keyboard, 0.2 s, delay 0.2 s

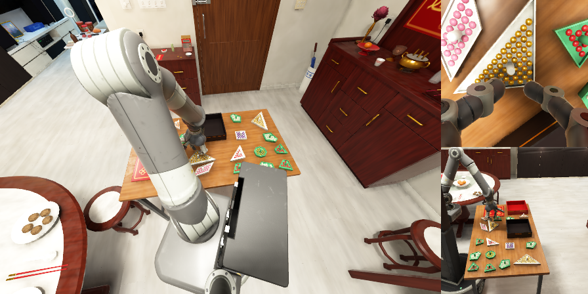R -140 708 509, -8 100 6, -81 -10 58, 21, tips 0 -23 176, 30 125 157, 0 21 178, -30 125 157. Base. Head -76 53. Camera 812, 0 80 60, 100 0 0

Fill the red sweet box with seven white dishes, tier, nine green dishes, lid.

> f21 w1
